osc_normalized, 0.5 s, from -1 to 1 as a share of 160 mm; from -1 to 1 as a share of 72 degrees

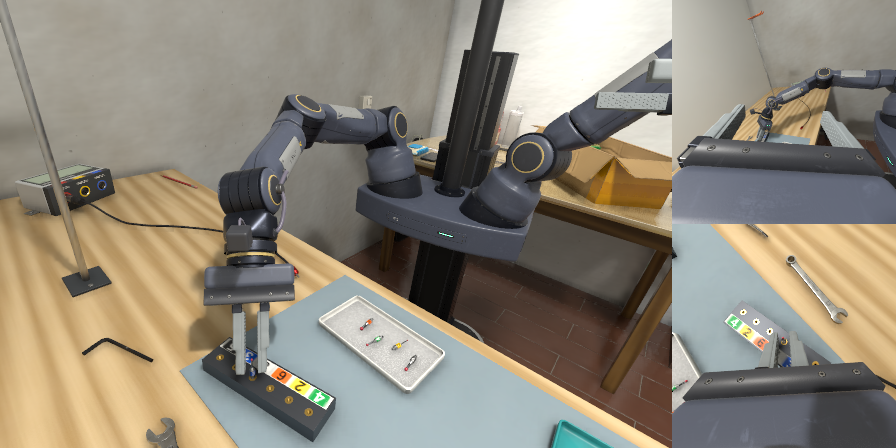R 777 -15 47, 47 44 -77, 68 -73 0, 15. L 456 279 389, 27 -96 -7, -92 -23 -32, 110. Camera 994 224 405, -77 -46 -45, -54 84 7

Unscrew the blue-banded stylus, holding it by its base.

[-0.007, 0.014, -0.006, 0.001, 0.002, -0.544, 0.73, -0.001, 0.000, 0.001, 0.000, 0.000, 0.000, -1.00]
